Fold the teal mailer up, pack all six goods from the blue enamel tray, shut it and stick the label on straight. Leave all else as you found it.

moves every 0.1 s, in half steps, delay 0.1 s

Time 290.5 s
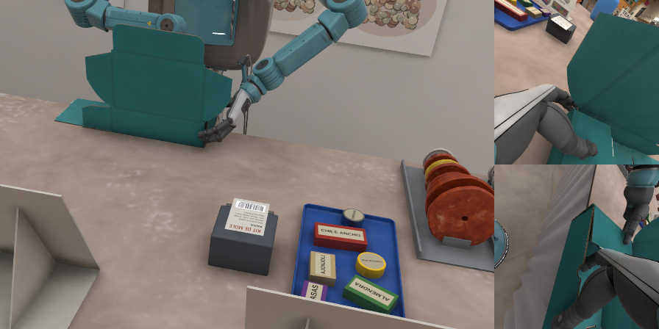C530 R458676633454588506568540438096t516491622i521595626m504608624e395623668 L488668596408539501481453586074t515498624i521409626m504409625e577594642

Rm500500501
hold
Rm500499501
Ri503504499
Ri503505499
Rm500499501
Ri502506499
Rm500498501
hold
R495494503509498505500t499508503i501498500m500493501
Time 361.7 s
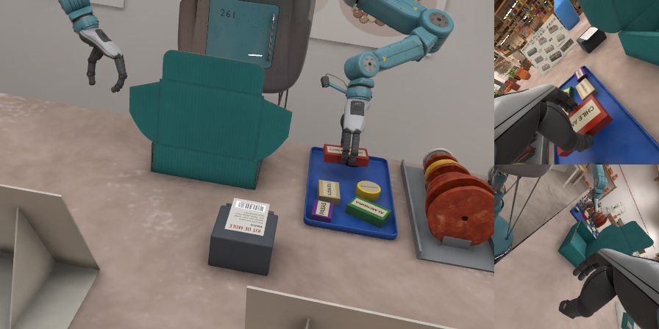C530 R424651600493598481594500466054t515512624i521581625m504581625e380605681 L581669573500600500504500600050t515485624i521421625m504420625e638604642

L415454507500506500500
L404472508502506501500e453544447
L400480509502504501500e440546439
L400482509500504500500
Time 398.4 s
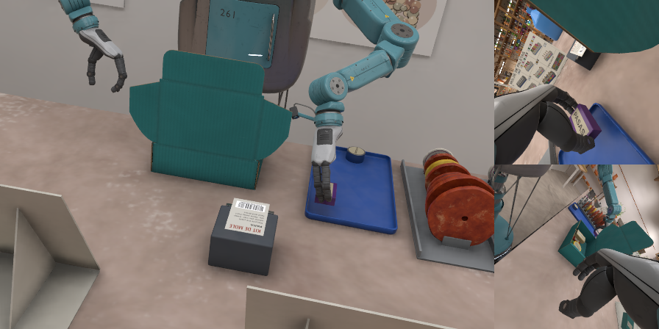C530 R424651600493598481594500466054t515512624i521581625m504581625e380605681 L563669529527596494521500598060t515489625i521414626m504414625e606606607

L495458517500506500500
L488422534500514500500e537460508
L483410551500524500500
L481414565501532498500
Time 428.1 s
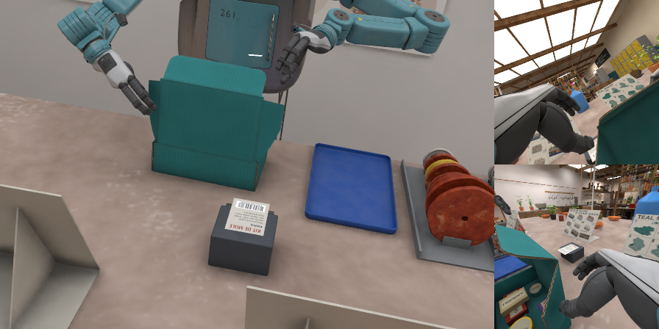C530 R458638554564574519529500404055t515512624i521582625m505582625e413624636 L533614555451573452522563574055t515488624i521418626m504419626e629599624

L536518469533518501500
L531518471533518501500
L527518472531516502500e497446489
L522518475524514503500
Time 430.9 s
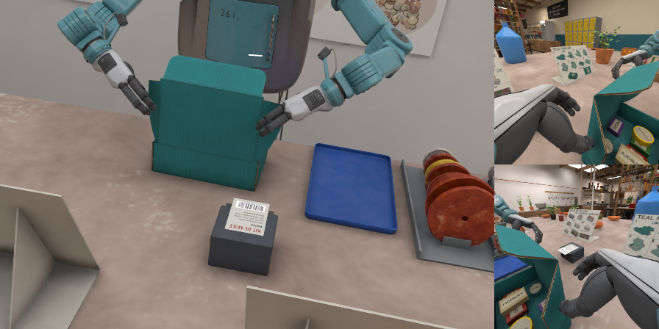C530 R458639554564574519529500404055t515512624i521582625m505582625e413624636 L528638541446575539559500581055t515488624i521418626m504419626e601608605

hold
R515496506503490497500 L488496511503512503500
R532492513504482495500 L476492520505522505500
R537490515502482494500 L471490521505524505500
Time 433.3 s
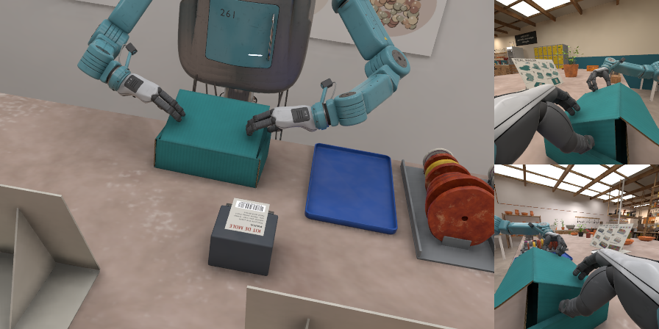C530 R470655579569569524552477418054t516512625i521581625m504583625e415642657 L526655569445569548579523557054t516488624i521419625m504418625e608626620

R483448470524496517500 L502442469518502474500
R464458467515494513500 L506432479512490479500
R445468466502492509500 L510422494504476485500
R454480464488488513500 L499422510498468485500m500500501
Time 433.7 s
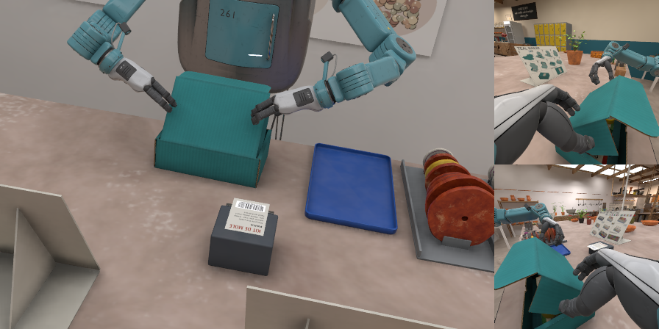C530 R463645573560572535556494417054t516512625i521582625m504581625e412632645 L528642564454572553577503563055t515489625i521419625m504419625e607616612

R475494457481482517500 L479434521497466487500
R490506454478480521500 L456464529499466487500
R497512451476480520500 L438492534499466487500
R499514452476480520500 L429506538499466487500
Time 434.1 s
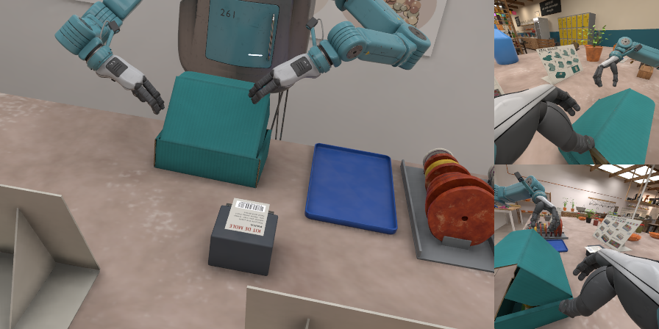C530 R458645564546583531567490426054t515512625i521582625m504581625e414624636 L522631568451578540559496580055t515489625i521419625m504418626e615608614

R499514452476480520500 L427510538499466487500
R499514452476482520500 L429510536499466487500e456504473
R499514452476482520500 L429510536497466487500e440508469
R499516452476480520500 L429510538497464487500e424514466
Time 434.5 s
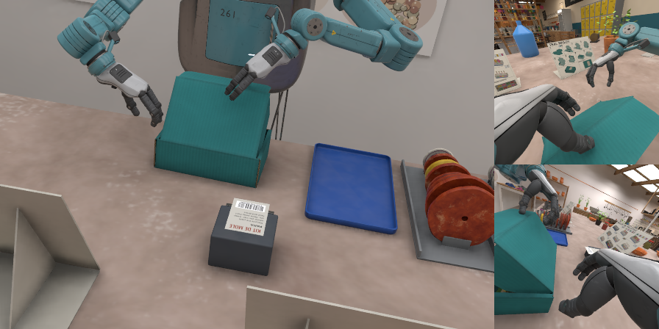C530 R457648553530593521579489439054t515512625i521582625m504581625e420616627 L506633576451583527537492592055t515489625i521419625m504418626e609608609

R500518454478480521500 L432508535499466489500e418516468
R511522460478480521500 L457504521500478494500
R524526467476480520500 L485502508499492498500
R541530480476482520500
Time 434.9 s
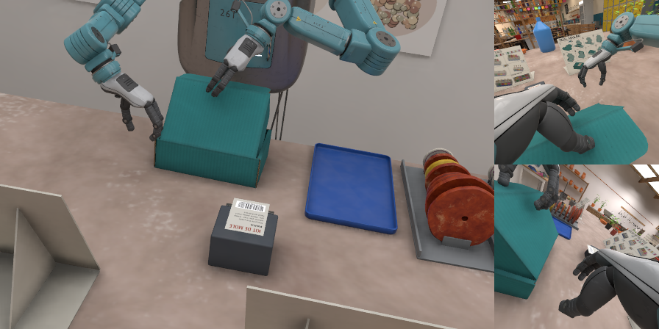C530 R458653544514599508588492454054t515512625i521582625m504581625e428608619 L495634581452586517518491598055t515489625i521419625m504418626e594611603

R550534493476482518500 Lt499499500
R554536501476480518500 Lt499499499
R559536506478482519500
R571540514486488513500
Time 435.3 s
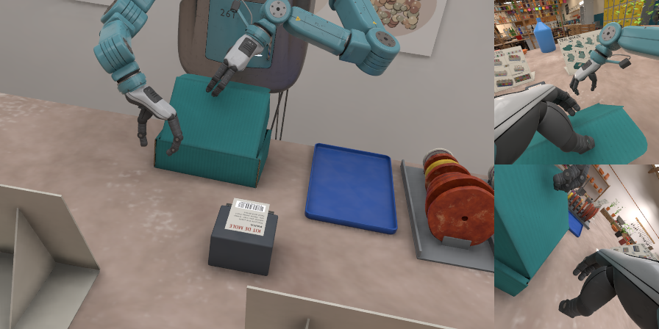C530 R468660542499600491595498468054t515512625i521582625m504581625e433613620 L495634582452586516518492598055t515489624i521419625m504418626e593611603

R574542519 Lt499499500
R548526514498498499500
R517508505
hold
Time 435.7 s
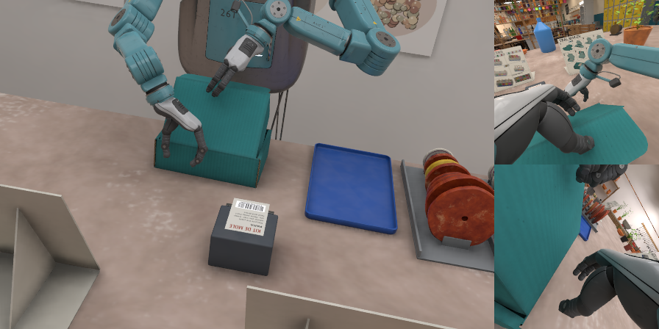C530 R480667545496599487596500472054t515512625i521582625m504581625e437620622 L495634581452586516518492598055t515488624i521419625m504418626e594611603

Lt499499500
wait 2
R498500501
R495500503
hold
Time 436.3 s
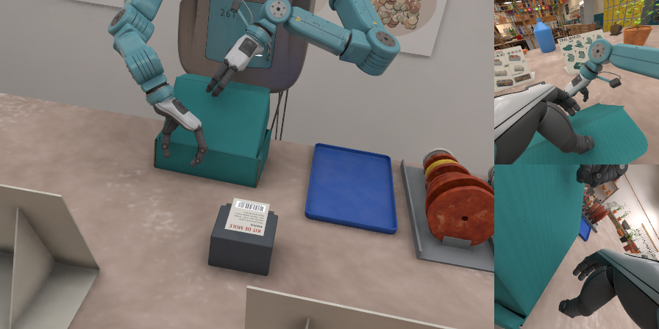C530 R480667545496599486596500472054t515512625i521582625m504581625e436620622 L495634581452586516518492598055t515488624i521419625m504418626e594611603

hold
hold
R503500513 L496500520491502502500
R504500524 L494500538482502503500t499499501
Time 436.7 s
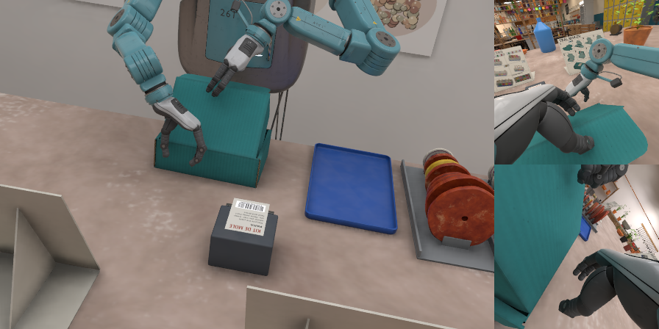C530 R479667545496599487596500472054t515512625i521582625m504581625e436620623 L495634581452586516518492598055t515488624i521419625m504418626e594611603

R502502530500502500500 L496510536474502505500
R502500530 L499518525469502508500
R504502530e474514520 L504524516467500507500
R503500528 L503526513467500507500
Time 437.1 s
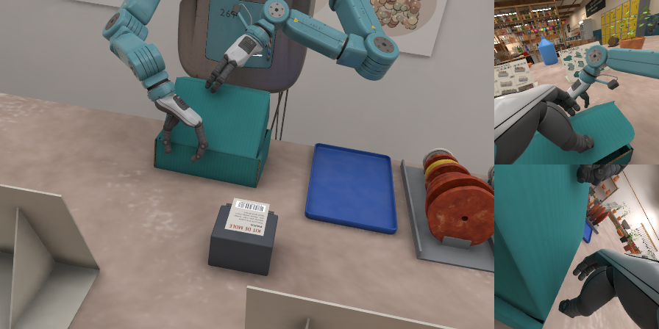C530 R480667551496599486596500471054t515512625i521582625m504581625e432625627 L494636587449586502520510598054t515488625i521419625m504418626e595616606

R499500518 L501528511469500508500
R500500506 L501528511469500506500t499500499e513532527
Rt501499500 L502530507471500506500
L501530504474500505500t499500499
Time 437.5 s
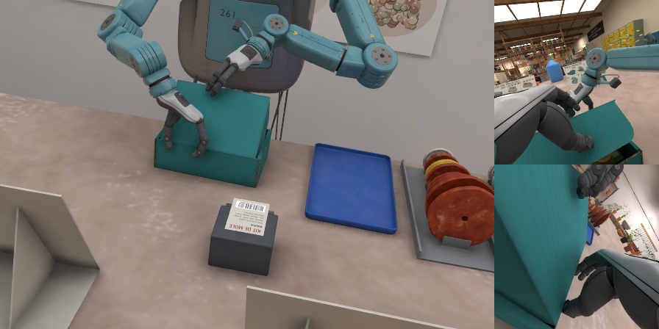C530 R480667554496599486596500471054t514513625i521582625m504581625e428626629 L495641589445582482519533593054t515488625i521419625m504418626e598623612

Rt502499500 L499530496481500503500
L497530487489500501500
L496530476502500501500
Rt503499500 L496528472509500498500
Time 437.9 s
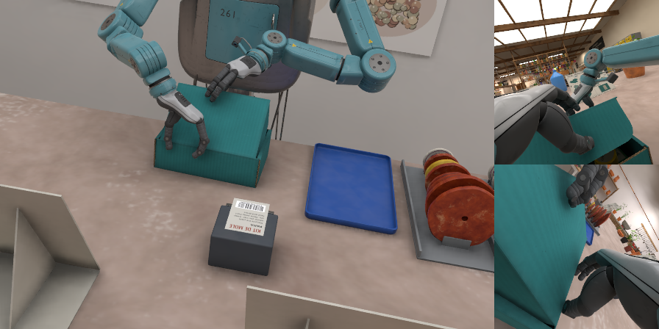C530 R480667554496599486596500471054t514512624i521582625m504581625e429626629 L494647589443577471518546587055t515489624i521419625m504418626e599628616

L497526482
L501526498498500499500e500508506
L503528505t499497501e501510511
Rt503499500 L502528507t499496501e501512511
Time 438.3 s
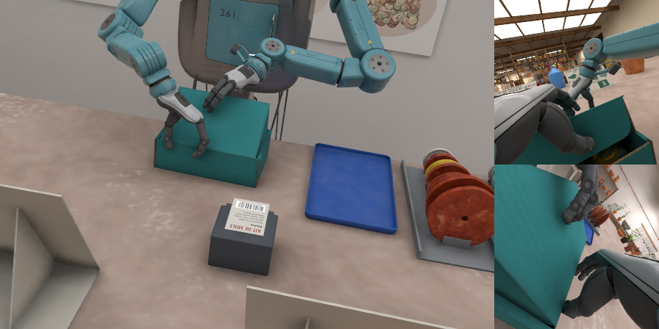C530 R480667554496599486596500471055t514512624i521582625m504581625e429626629 L494652586443578474518543588057t515490624i521419625m504418626e599629617

Ri501500500 L502530507504498499500e500508508
Rt504499500 L502530507511498497500t499497500
L501522504t501491499i500504500m499505499
hold
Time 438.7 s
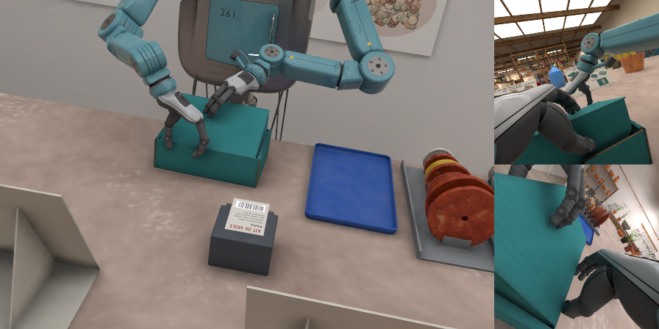C530 R480667554496599486596500471055t514512624i521582625m504581625e429626629 L494657588444579475518541589060t514492625i521419625m505415626e599630618

Rt504498500
Lt501492500
L501506496504500499500
L501504496507500498500
